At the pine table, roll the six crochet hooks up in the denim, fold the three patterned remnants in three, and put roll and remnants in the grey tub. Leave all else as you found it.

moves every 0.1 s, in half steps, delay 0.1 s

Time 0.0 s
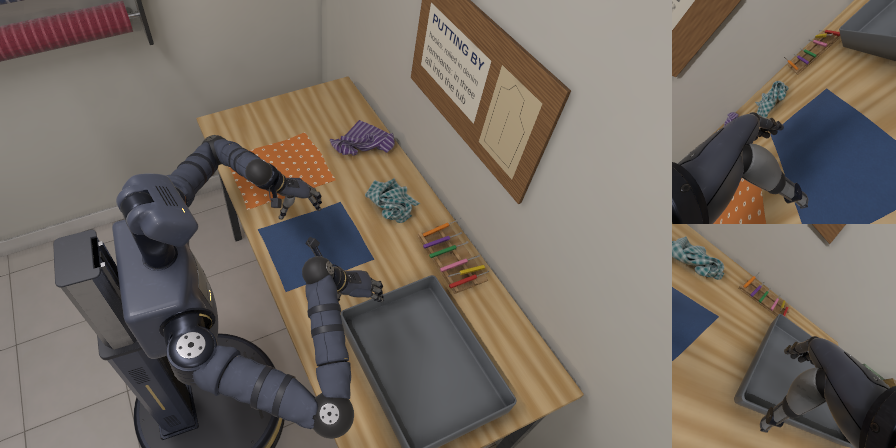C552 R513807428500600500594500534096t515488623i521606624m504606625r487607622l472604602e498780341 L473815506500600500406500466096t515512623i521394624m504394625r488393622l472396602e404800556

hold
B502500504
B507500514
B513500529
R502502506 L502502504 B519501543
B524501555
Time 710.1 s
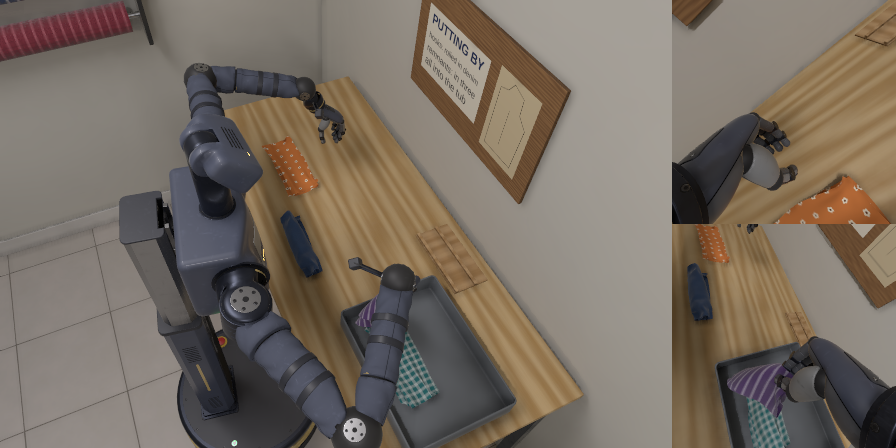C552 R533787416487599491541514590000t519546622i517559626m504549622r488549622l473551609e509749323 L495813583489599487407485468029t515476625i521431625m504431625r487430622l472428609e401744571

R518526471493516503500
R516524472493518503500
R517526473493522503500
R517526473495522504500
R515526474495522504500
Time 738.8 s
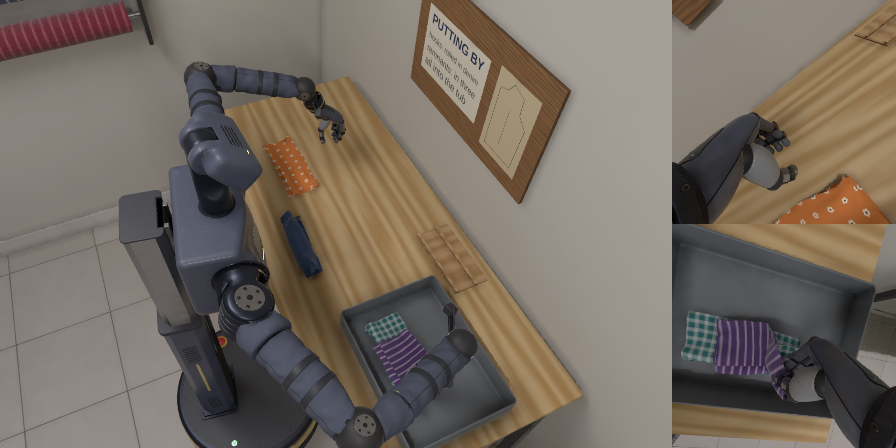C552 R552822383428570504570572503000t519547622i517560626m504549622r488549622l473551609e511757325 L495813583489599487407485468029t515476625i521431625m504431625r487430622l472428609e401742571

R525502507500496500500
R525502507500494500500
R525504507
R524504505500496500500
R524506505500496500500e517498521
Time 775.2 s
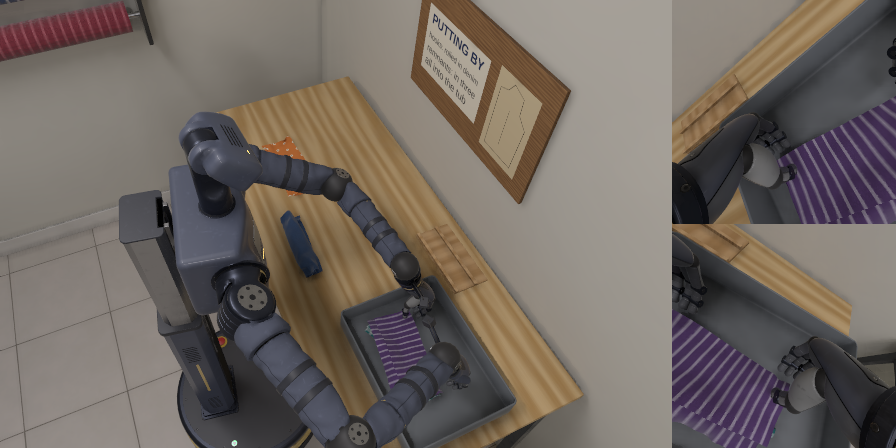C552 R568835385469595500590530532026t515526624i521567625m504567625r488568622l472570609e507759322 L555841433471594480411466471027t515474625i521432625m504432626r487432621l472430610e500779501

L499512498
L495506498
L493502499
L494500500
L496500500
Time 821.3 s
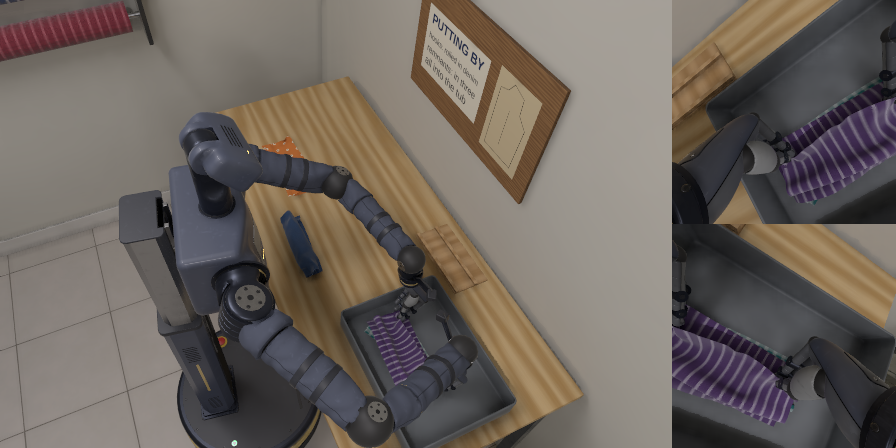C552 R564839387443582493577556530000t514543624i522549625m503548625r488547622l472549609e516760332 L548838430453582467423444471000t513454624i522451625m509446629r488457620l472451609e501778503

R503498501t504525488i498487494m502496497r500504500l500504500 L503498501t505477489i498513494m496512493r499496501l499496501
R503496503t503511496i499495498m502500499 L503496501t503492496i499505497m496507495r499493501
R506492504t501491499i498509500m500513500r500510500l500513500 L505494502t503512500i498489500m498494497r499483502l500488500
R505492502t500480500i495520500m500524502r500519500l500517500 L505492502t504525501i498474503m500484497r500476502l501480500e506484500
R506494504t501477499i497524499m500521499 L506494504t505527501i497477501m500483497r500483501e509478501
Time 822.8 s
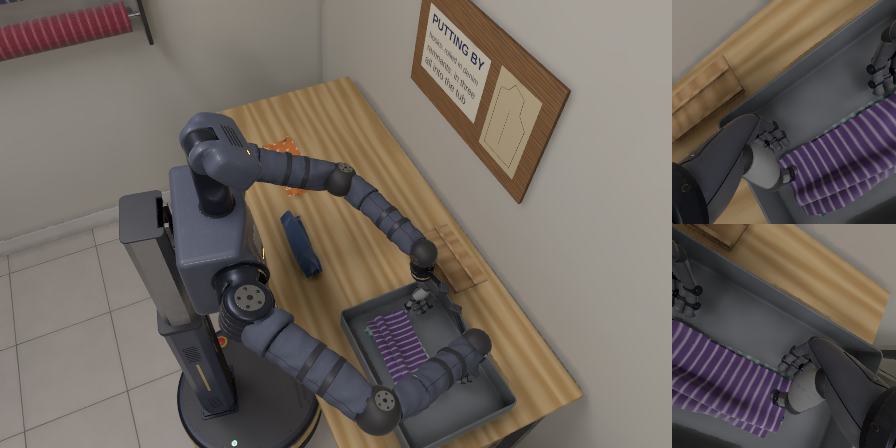C552 R572835390443582493577556530030t515524625i521569626m504569625r487569622l472571609e520760337 L556835433453582467423444471030t515476624i521431625m504430625r487431622l473429610e503773501

R514470507 L516470506
R511460506 L510458504
R508450503e504476500 L507450501
R503448501e503472497 L503448501e509462507
R500452500 L501452502e510456509
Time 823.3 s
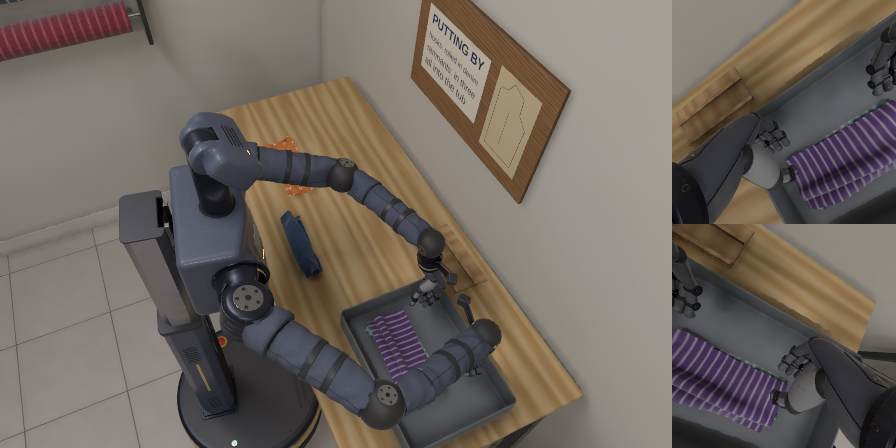C552 R575825391443582493577556530030t515524625i521569626m504569625r487569622l472571609e522757339 L559825434453582467423444471030t515476624i521431625m504430625r487431622l473429610e504768501

R498470501 L499472503e507472506
L500490500
hold
L500500500
B500500501
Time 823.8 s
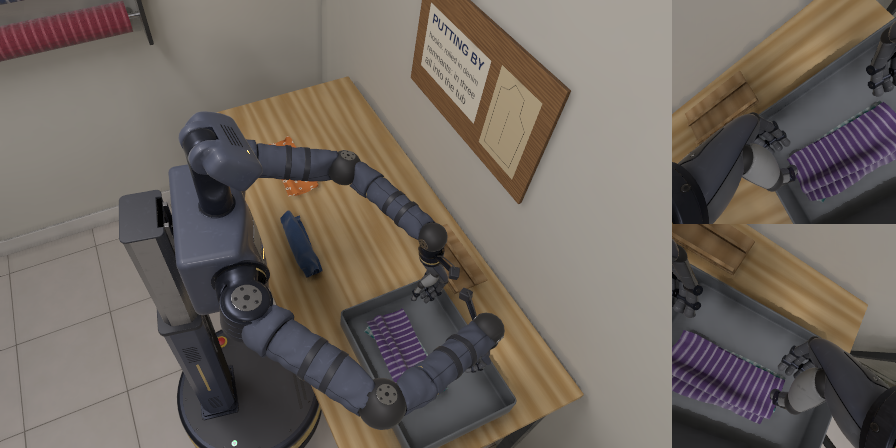C552 R575820391443582493577556530030t515524625i521569626m504569625r487569622l472571609e522754338 L559820434453582467423444471030t515476624i521431625m504430625r487431622l473429610e506762502

B500500507
R500500500 B500500517
B500500529
R500500504 B500500540
L500500504 B500500551
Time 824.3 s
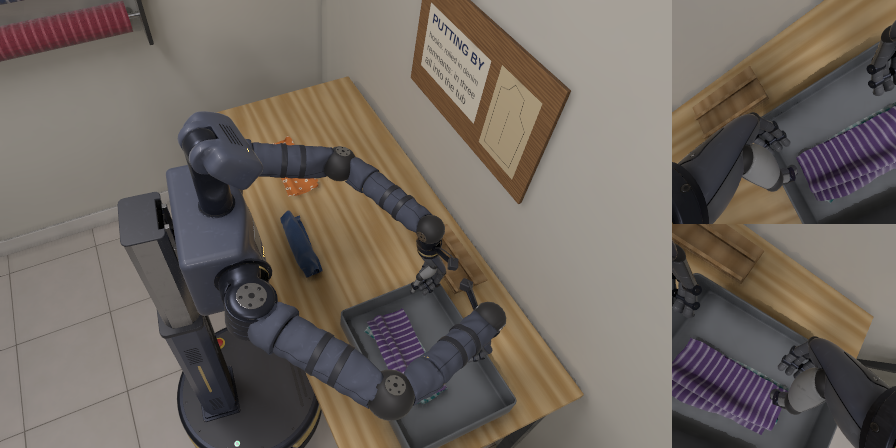C552 R577820401444582490575556534030t515524625i521569626m504569625r487569622l472571609e526754343 L559820443455582464425444466030t515476624i521431625m504430625r487431622l473429610e502762506

R500498504 B500500559
L499500503 B500500566
B500500572
R499500503 L499500503 B500500576
B500500577
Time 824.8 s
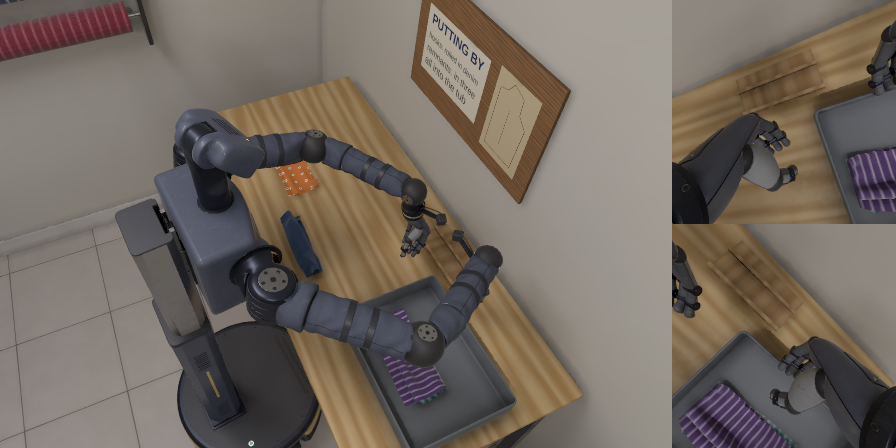C552 R581820440448582476565556551030t515524625i521569626m504569625r487569622l472571609e544754369 L552820476465582454435444449030t515476624i521431625m504430625r487431622l473429610e484762522

B500500577
B500500575
B500500571
B500500565
B500500558
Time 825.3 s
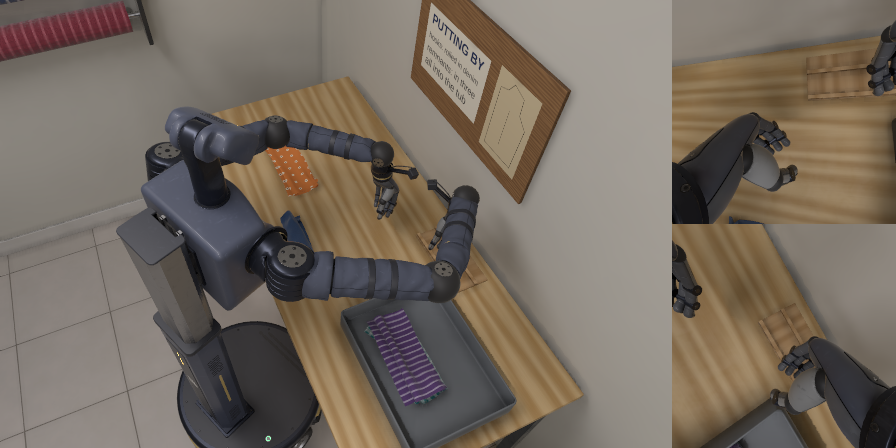C552 R573820484457582463548556567030t515524625i521569626m504569625r487569622l472571609e557754406 L535820511479582446452444433030t515476624i521431625m504430625r487431622l473429610e456762536

B500500549
R501498497 L501498497 B500500539
B500500528
R503500497 B500500516
R502500495 L503500497
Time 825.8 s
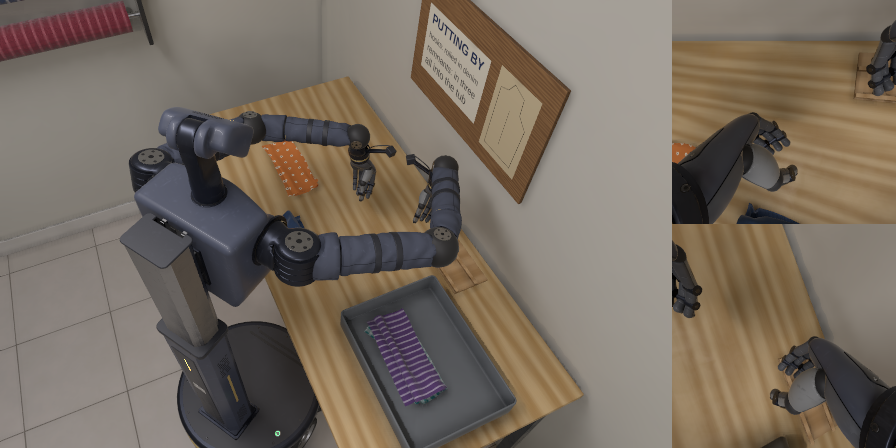C552 R563820506463582456537556574030t515524625i521569626m504569625r487569622l472571609e560754430 L522820527488582444463444426030t515476624i521431625m504430625r487431622l473429610e438762540

hold
L501500497
hold
hold
R490500513502504499500t500498500i500502500m500502500r500502500l500502500 L491500519502502499500t500503500i500497500m500498500r500497500l500497500
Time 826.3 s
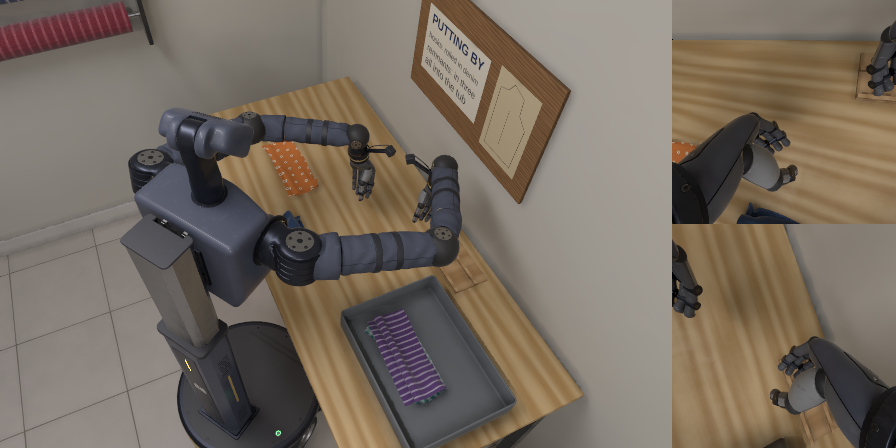C552 R563820506463582456537556574030t515524625i521569626m504569625r487569622l472571609e560754431 L522820527488582444463444426030t515476624i521431625m504430625r487431622l473429610e437762540

R480500524505506496500t500497500i500503500m500503500r500503500l500503500 L484500539506506498500
R467500540506510493500r500503500 L473498561507510495500
R458498550508514492500 L464500576508514494500
R451500553510514492500 L459500582510514494500
R448502552510514492500 L460502580510514494500
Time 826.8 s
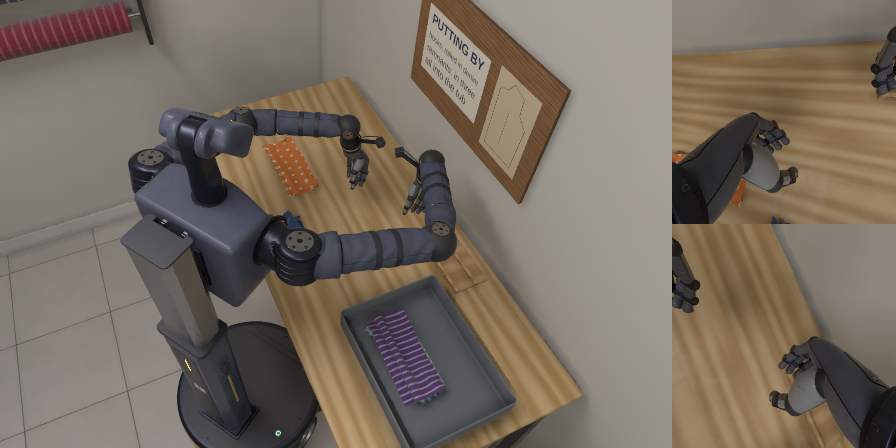C552 R554820517464586465547549573036t515521625i521572626m504572625r487573622l472574609e559754436 L515820544486586451454451426036t515479624i521428625m504428625r487428622l473426610e428762547

R449502549510516492500 L460502575510514494500e453496528
R447502548510516492500 L459504573510514494500e451492527
R445504549510514492500e488496540 L457504572510514494500
R444504547510514492500 L457504572510514494500
R444502547510516492500 L458504570511514495500
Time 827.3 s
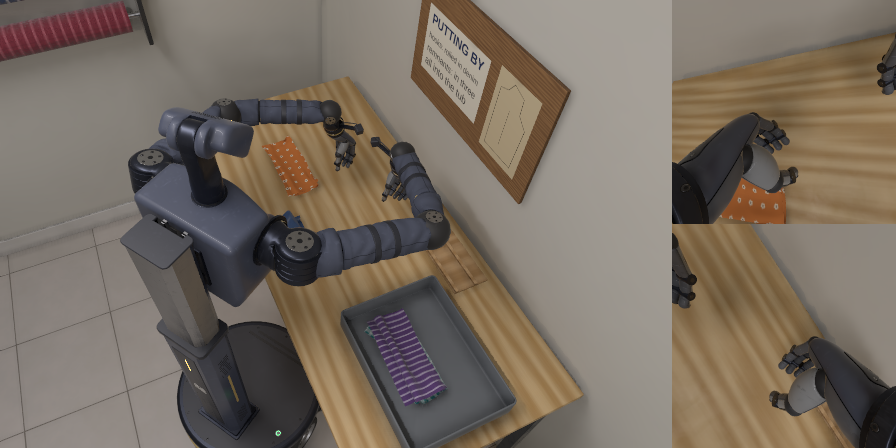C552 R541821530466591477560540570036t515521625i521572626m504572625r487573622l472574609e557754443 L505821562486591460442460429036t515479624i521428625m504428625r487428622l473426610e418761553

R443506545508516492500 L458506565513514495500
R441506544508514492500 L457506563512514493500
R438506543510514492500 L457506563510514494500
R436508544509516490500e470502554 L455508562510514492500
R435510542507516486500 L453512559509516490500
